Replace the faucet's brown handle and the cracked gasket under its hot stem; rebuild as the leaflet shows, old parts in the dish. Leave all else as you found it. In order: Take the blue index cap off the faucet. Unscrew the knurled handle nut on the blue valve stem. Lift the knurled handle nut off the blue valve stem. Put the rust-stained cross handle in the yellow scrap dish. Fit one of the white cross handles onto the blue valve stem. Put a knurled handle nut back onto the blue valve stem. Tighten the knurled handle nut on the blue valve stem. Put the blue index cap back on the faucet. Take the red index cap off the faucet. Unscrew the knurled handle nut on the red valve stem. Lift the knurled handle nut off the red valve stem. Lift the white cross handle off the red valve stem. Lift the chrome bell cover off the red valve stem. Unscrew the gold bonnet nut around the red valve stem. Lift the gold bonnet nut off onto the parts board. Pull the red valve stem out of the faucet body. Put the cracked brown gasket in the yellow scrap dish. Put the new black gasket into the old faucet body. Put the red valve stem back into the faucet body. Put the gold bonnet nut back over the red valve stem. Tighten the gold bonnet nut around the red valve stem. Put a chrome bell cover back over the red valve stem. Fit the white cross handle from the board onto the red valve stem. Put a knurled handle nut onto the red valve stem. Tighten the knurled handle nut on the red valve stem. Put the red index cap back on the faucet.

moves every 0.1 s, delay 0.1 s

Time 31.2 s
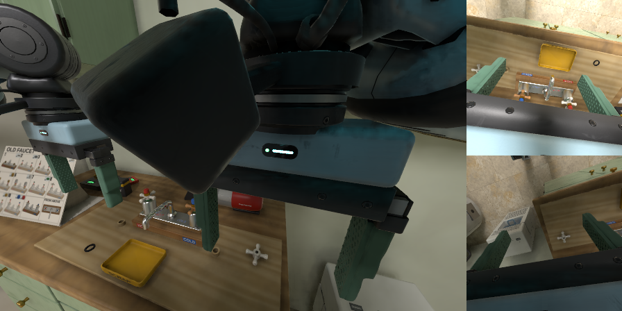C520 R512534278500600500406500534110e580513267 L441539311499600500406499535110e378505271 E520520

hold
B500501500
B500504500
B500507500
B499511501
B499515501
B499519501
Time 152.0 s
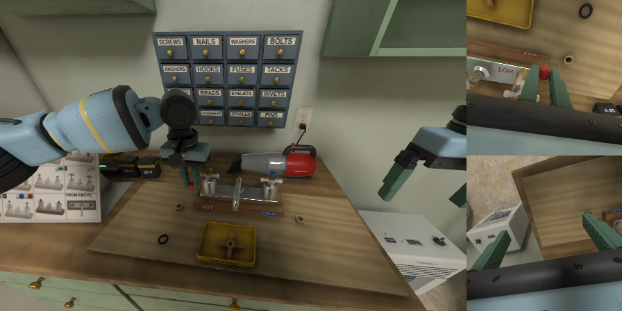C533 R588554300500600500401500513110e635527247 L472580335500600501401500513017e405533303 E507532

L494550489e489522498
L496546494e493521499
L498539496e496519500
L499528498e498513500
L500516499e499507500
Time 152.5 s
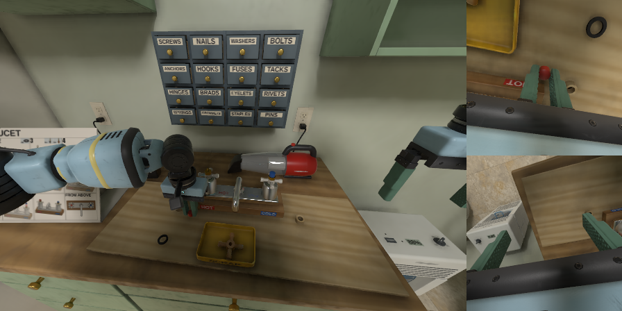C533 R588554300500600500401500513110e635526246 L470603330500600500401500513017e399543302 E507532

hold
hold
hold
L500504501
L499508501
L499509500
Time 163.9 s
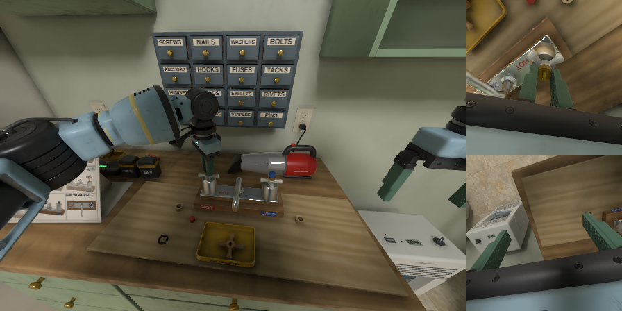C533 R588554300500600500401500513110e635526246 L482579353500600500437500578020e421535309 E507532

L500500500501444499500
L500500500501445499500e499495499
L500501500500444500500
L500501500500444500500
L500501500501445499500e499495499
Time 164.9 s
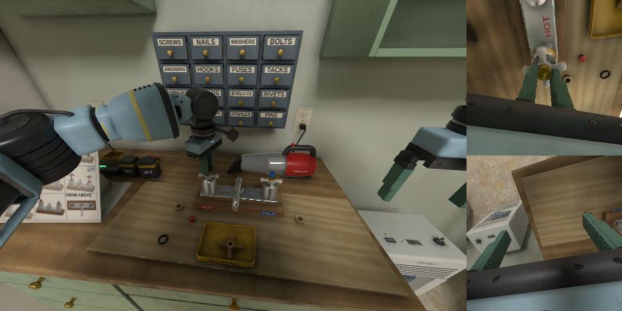C533 R588554300500600500401500513110e635526247 L482579353500600500463500407020e421531308 E507532

L500501500501452500514e499494498
L500501500500491500508
L500500500500532500500
L500499500500552500500
L499500500500556500500e498502500
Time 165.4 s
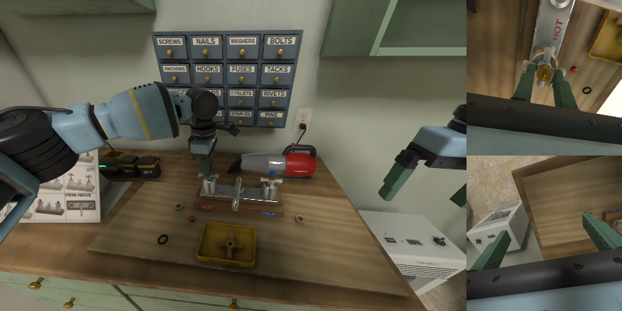C533 R588554300500600500401500513110e635526246 L482579352500600500479500402028e421530307 E507532

L500500500499556500500
L500499500499555500500
L500501500500555501500
L500500501500556501500e500502500
L501500500500556500500
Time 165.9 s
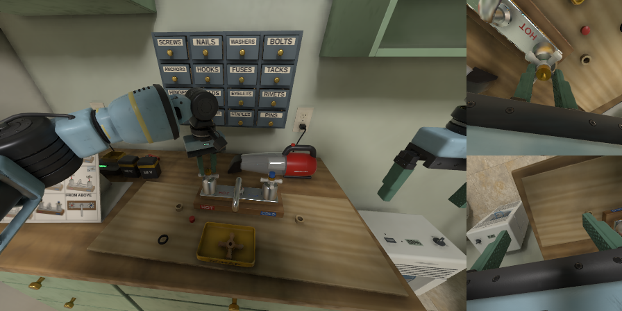C533 R588554300500600500401500513110e635526246 L482579353500600501405500469028e420533308 E507532

L501500500499556500500
L500500500499555501500e500503500
L500500500500555501500
L500500500500555501500
L499500500500556500500e500502501
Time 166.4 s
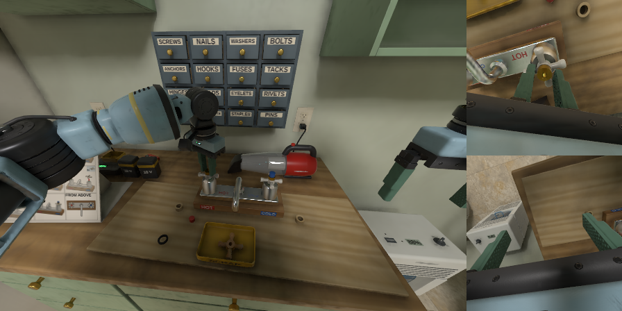C533 R588554300500600500401500513110e635526246 L482579352500600501425500566028e421534308 E507532

L500500500499556500500
L500500500500555501500
L501501500500555501500e500502500
L500500500499555500500
L500499500499555500500
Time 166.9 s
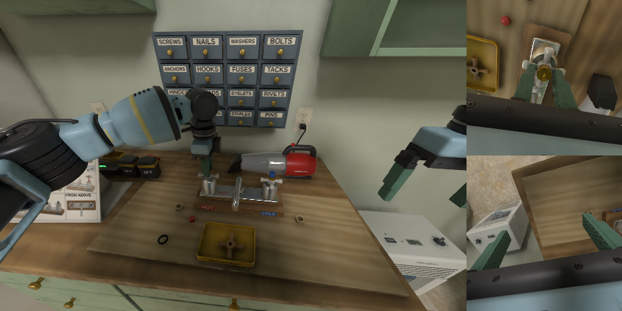C533 R588554300500600500401500513110e635526246 L482579352500600500520500598028e421536309 E507532

L500500500500556500500e501501501
L500501500500556501500
L500500500500555501500
L500500500500555500500e499502500
L500500500500552500500
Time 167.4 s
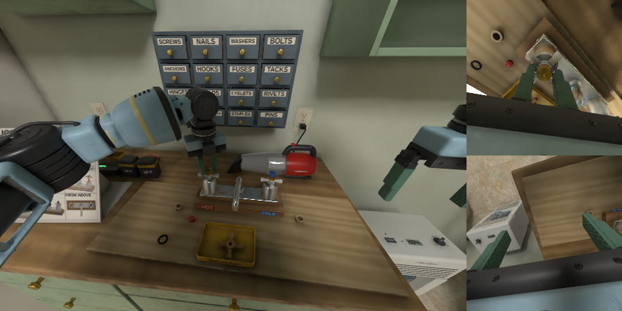C533 R588554300500600500401500513110e635526246 L482579352500600500594500533028e421537309 E507532

L499500500500533500500
L500500500500512500500
hold
hold
L500500500500477500472e501497500
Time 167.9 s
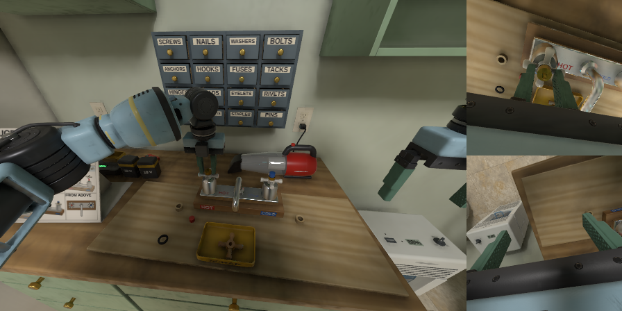C533 R588554300500600500401500513110e635526246 L482579353500600501600500494028e421538309 E507532

L500500500500454500500
L500500500500445500500
L500500500500444500500e500496499
L500500500501444500500
L500500500501444499500
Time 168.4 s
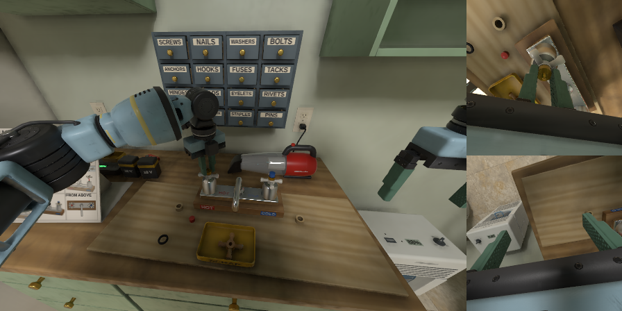C533 R588554300500600500401500513110e635526246 L482579353500600500570500571020e421537309 E507532

L500500500501445499500e498496499
L500500500501444499500
L500500500500444500500
L500500500500444500500
L500500500501445500500e499497499
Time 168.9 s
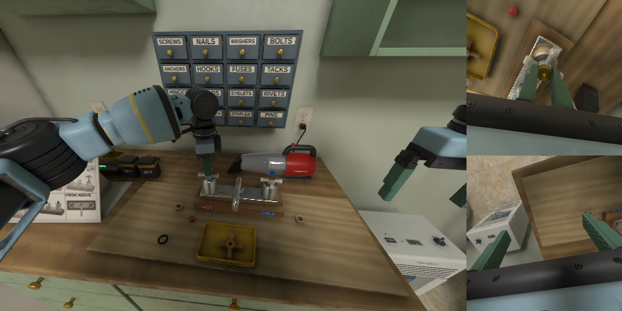C533 R588554300500600500401500513110e635526246 L482579352500600500474500597020e421535309 E507532

L500500500501444500500
L500500500501444500500e500494499
L500500500501445500500
L500500500501445500500
L500500500501444499500e499495499
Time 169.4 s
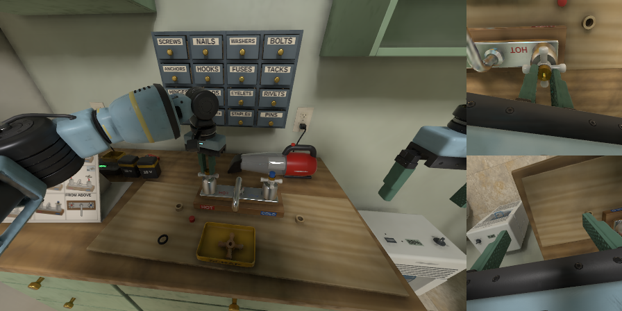C533 R588554300500600500401500513110e635526246 L482579352500600500404500527020e421533308 E507532

L500500500501444499500
L500500500501445500500
L500500500500444500500
L500500500501444499500e499496499
L500500500501444499500
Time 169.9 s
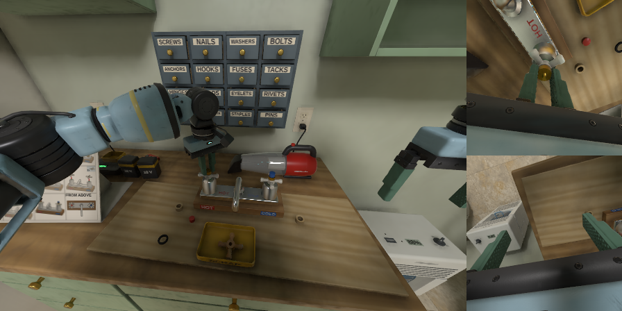C533 R588554300500600500401500513110e635526246 L482579352500600500429500430020e421532308 E507532

L500500500501445499500e498494498
L500499500501445500500
L500499500501452500514
L500500500500491500509
L499500500500532500500e499501500
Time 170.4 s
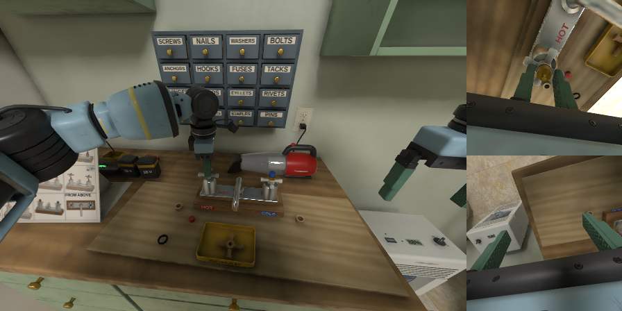C533 R588554300500600500401500513110e635526246 L482578352500600500511500401033e421529307 E507532

L500500500500552500500
L500500501500556500500
L500502500499556501500e499504500
L500500500499555501500
L500499500500555500500
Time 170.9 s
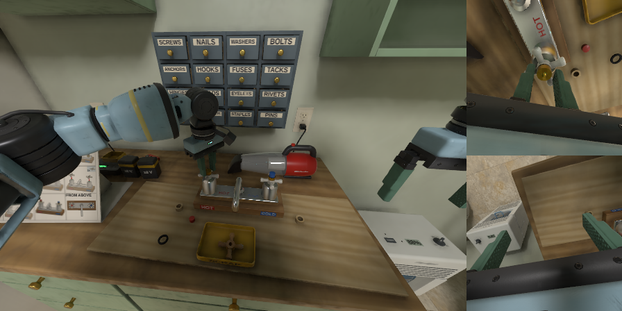C533 R588554300500600499401500513110e635526246 L482579352500600500425500433029e421531308 E507532

L500499500500556500500e498504500
L500500500499556501500
L501500500499556501500e501502500
L500501500499555500500
L499500500500556500500
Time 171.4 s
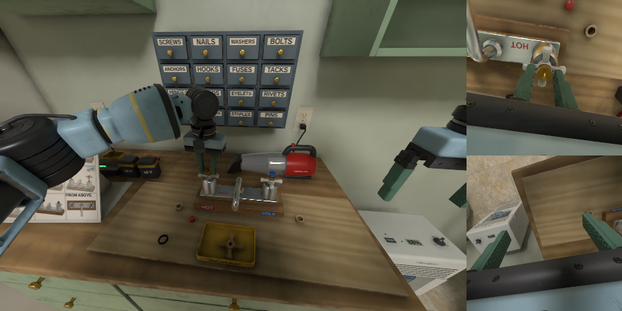C533 R588554300500600500401500513110e635526246 L482579353500600500405500531029e421533308 E507532

L499500500500556500500e500502501
L500500500500555501500
L501500500500555501500
L501500500499556500500e500503500
L500500500499556500500
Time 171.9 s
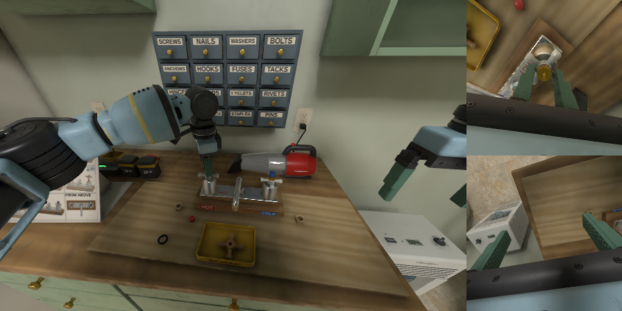C533 R588554300500600500401500513110e635526246 L482579352500600500478500598029e421535309 E507532

L500500500500556501500
L500501500500555501500e500501500
L500500500500555500500
L500499500500556500500
L500500500499556501500e501501500
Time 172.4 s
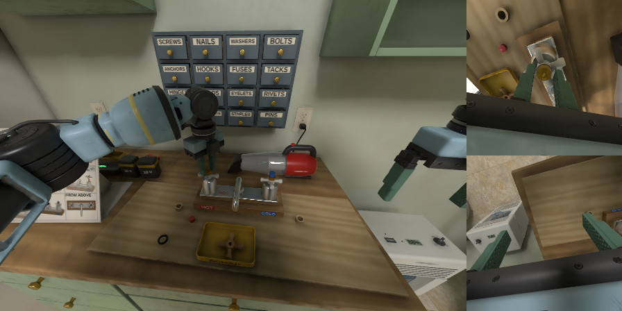C533 R588554300500600500401500513110e635526246 L482579353500600501573499568029e421536309 E507532

L500500500499556501500
L500500500500552500500
L500501500500532500500
L500500500500512500500
L500500500
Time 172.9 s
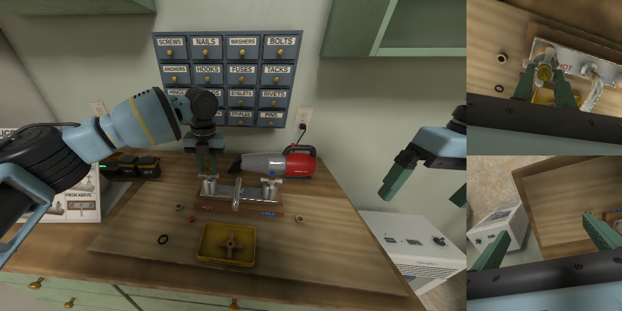C533 R588554300500600500401500513110e635526246 L482579353500600500600500495029e421538309 E507532

hold
L500500500500496500471
L500500500500476500500e501496500
L500500500500456500500
L500500500501446500500
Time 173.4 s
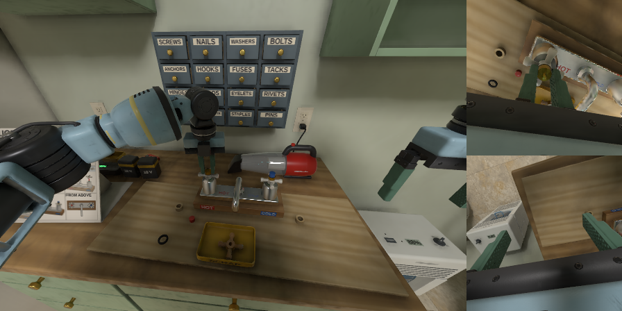C533 R588554300500600500401500513110e635526246 L482579353500600500599500517020e421537309 E507532

L500500500501445500500e499497499
L500500500500444499500
L500500500500444499500
L500500500501444500500e499497499
L500500500501444500500
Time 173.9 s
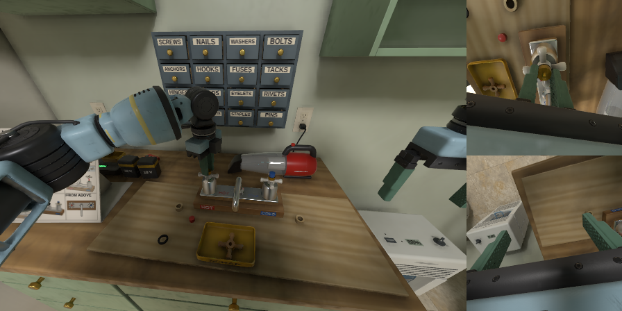C533 R588554300500600500401500513110e635526246 L482579352500600500535500594020e421536309 E507532

L500500500501445500500e498495498
L500500500501444499500
L500500500501444499500
L500500500501444500500e499498499
L500500500500444500500
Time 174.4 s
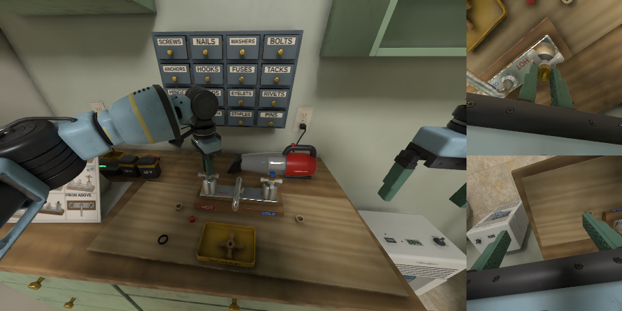C533 R588554300500600500401500513110e635526246 L482579352500600500446500584020e421535309 E507532

L500500500500444500500e500496499
L500500500501444500500
L500500500501445500500e500495499
L500500500501445499500
L500500500501444499500
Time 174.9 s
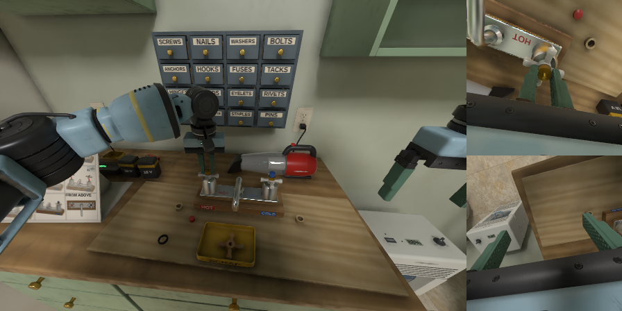C533 R588554300500600500401500513110e635527246 L482579353500600500401500485020e421533308 E507532

L500500500501444500500e500495499
L500500500500444500500
L500500500501444499500
L500500500501445500500e499494498
L500499500501445500500
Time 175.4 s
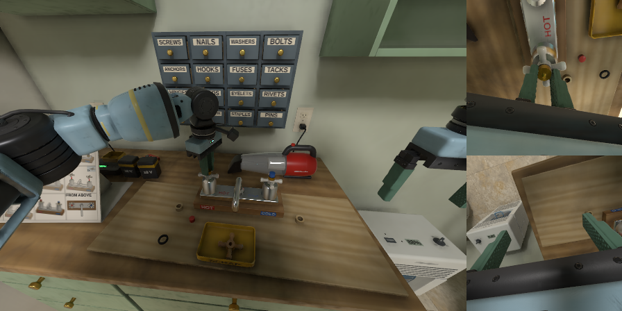C533 R588554300500600500401500513110e635526246 L482579353500600500463500407020e421531308 E507532

L500499500501452500514
L500499500500490500509
L500500500500532500500e499501500
L500501500500552500500
L499500500500556500500
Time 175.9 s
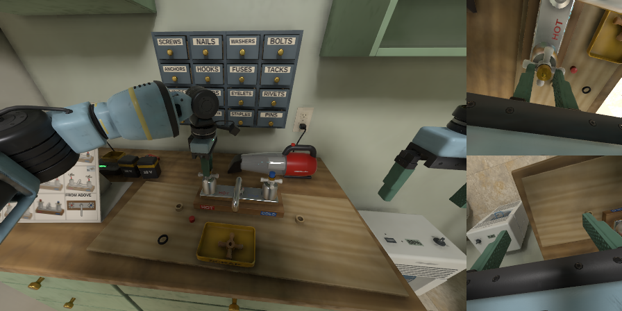C533 R588554300500600499401500513110e635526246 L482578352500600500479500402029e421529307 E507532

L500499500499556500500e501503501
L500500500499556501500
L500500500500556500500
L500502500500555500500e499504501
L500500500500556501500
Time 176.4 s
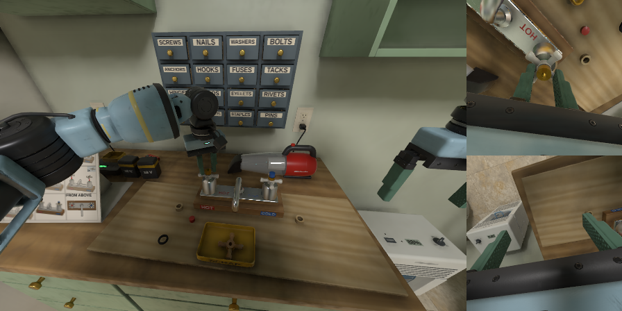C533 R588554300500600500401500513110e635526246 L482579353500600500405500469029e420533308 E507532

L501499500499556501500
L500500500499555500500e501502501
L500501500500555500500
L499500500500555500500
L500500500499555501500e501502500
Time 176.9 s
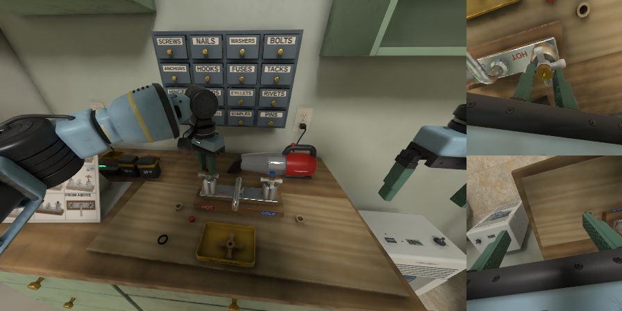C533 R588554300500600500401500513110e635526246 L482578352500600500425500566029e420534308 E507532

L500500500499556501500
L501500500500556500500
L500501500500555500500e499501500
L499500500500555501500
L500499500500555501500
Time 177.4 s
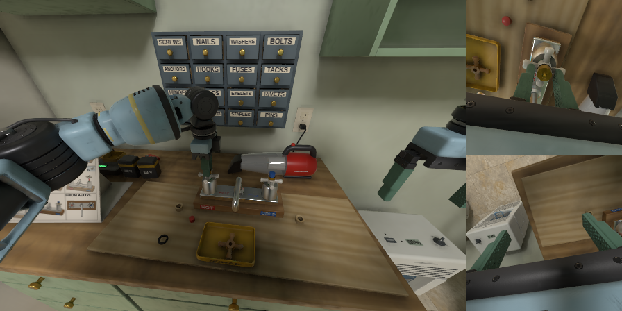C533 R588554300500600500401500513110e635526246 L482579353500600500520500598029e421535309 E507532

L501500500499556500500
L500500500499555500500e499503500
L500500500500555500500
L500500500500556500500e498500499
L500500500500552500500
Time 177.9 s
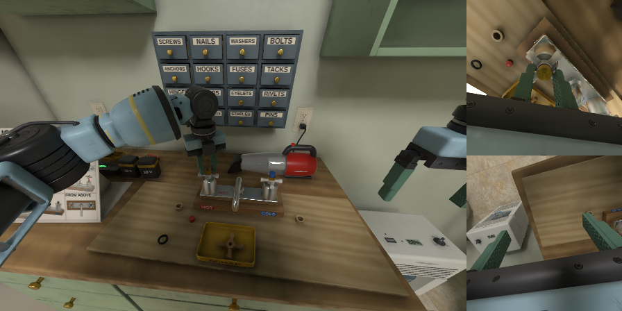C533 R588554300500600500401500513110e635526246 L482578352500600500594500533029e421537309 E507532

L500500500500533500500
hold
hold
hold
L500500500500477500472
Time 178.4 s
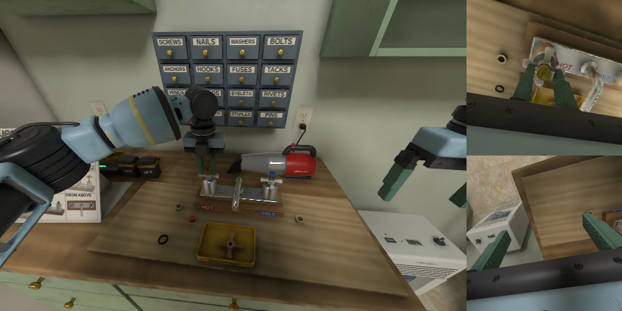C533 R588554300500600500401500513110e635526246 L482579352500600500600500494029e421537309 E507532

L500500500500454500500e501497500
L500500500500445500500
L500500500501444500500
L500500500501444500500e499496499
L500500500500444500500
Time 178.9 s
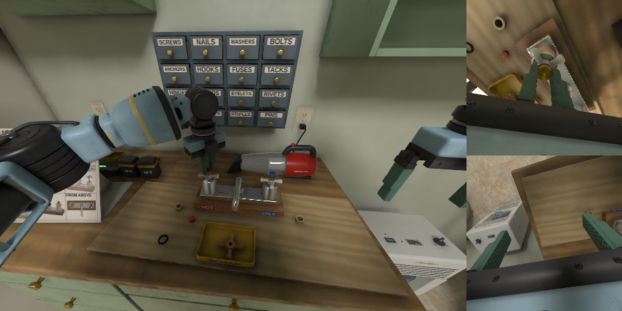C533 R588554300500600500401500513110e635526246 L482579352500600501570500571020e421537309 E507532

L499500500500445500500
L499500500500444500500e499498499
L499500500500444499500
L499500500501444500500
L499500500501444500500e499495499
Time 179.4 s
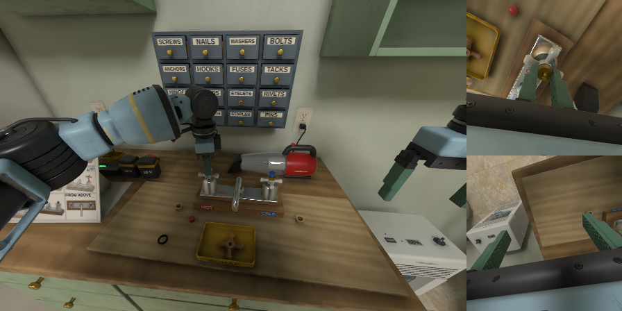C533 R588554300500600500401500513110e635526246 L482578352500600500484500599020e421535309 E507532

L500500500500445500500
L500500500500445500500
L500500500501444500500e500495499
L500499500501444500500
L500499500500444500500
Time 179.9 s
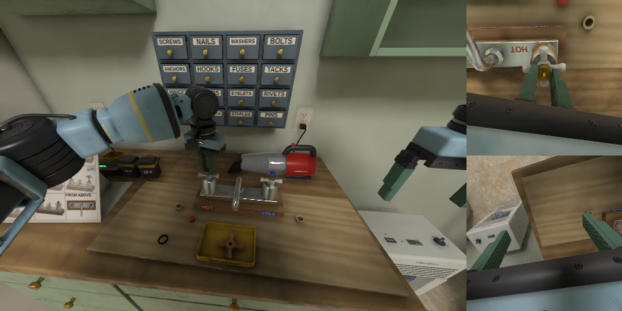C533 R588554300500600500401500513110e635526246 L482579353500600500404500526020e421533308 E507532

L500499500500444499500e499496499
L500499500501445499500
L500499500501445500500
L500499500501445500500e500495499
L500499500501444500500
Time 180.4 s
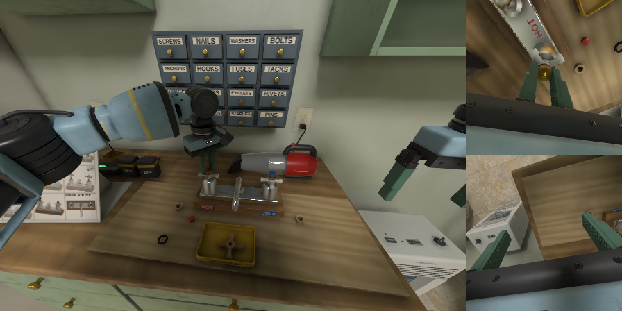C533 R588554300500600500401500513110e635526246 L482578352500600500429500430020e421531308 E507532

L500499500501444500500
L500499500501445499500e500494499
L500499500501452499514
L500499500501490500508
L499500500500532501500
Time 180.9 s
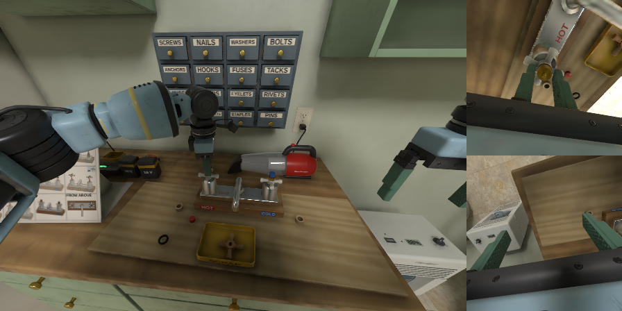C533 R588554300500600500401500513110e635526247 L482579353501600500512500401031e421529308 E507532

L500501500500552501500e500504501
L500501500499555500500
L500500500499556500500e499502500
L500500500499556500500
L500500500500556500500
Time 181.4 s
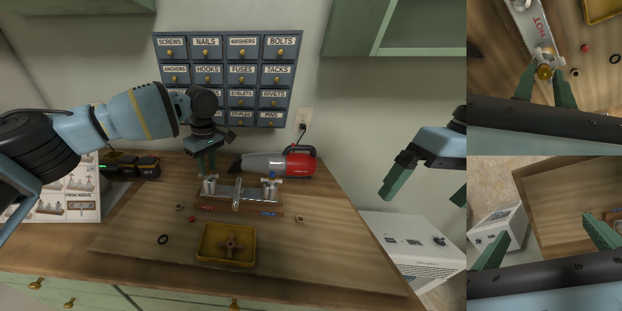C533 R588554300500600499401500513110e635526246 L482578352500600500426500433028e421531308 E507532

L500499500500556500500
L500500500500555501500e500502500
L500500500499556501500
L500500500499556501500
L500501500499555500500e500501500
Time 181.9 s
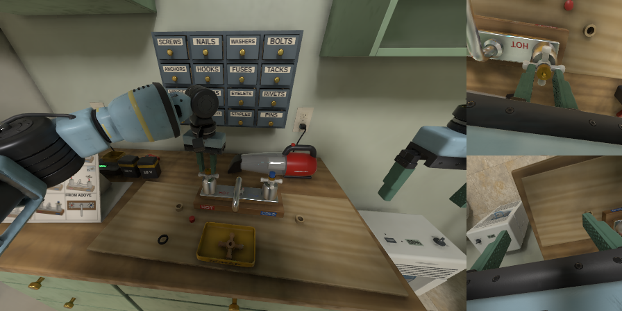C533 R588554300500600500401500513110e635526246 L482578352500600500405500531028e421533308 E507532

L500500500500555500500
L500500500500555500500
L500501500500556501500
L500500500500556501500e500500500
L500500500499556500500
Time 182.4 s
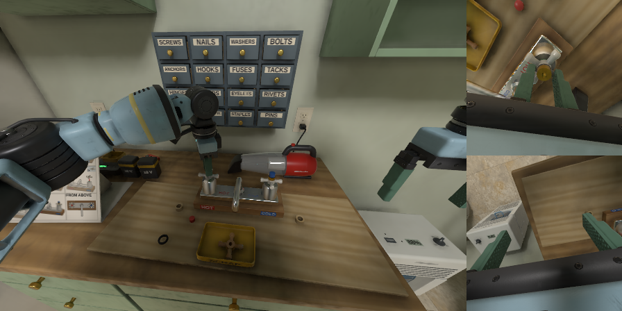C533 R588554300500600500401500513110e635526246 L482578353500600500478499598028e421535309 E507532

L500499500499556500500
L500500500500555500500
L500500500500555500500e499500500
L500500500500555501500
L500500500500555501500
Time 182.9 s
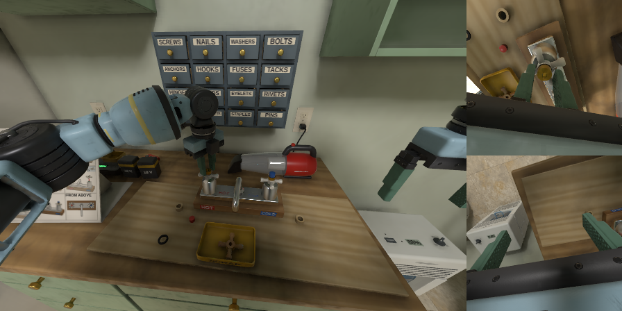C533 R588554300500600500401500513110e635526246 L482578352500600500573500568028e421536309 E507532

L501501500499556500500
L500500500499552500500e500501500
L500500500500532500500
L500500500500512500500
L500500500500502500500
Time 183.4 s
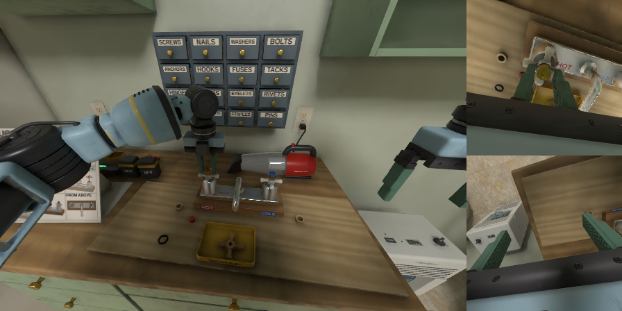C533 R588554300500600500401500513110e635526246 L482578353500600500600500494028e421537309 E507532

hold
L499500500500496500472
L499500500500478500500
L500500500501459500500
L500500500501450500500e499496499
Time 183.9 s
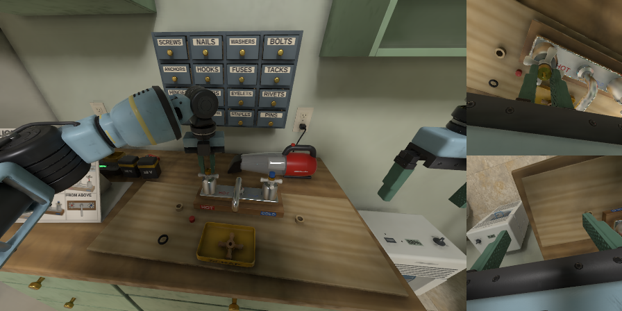C533 R588554300500600500401500513110e635526246 L482578353500600500599500515020e421537309 E507532

L500500500500448500500
L500500500500448500500
L500500500500448500500e501498500
L500500500501448499500
L500500500501448500500
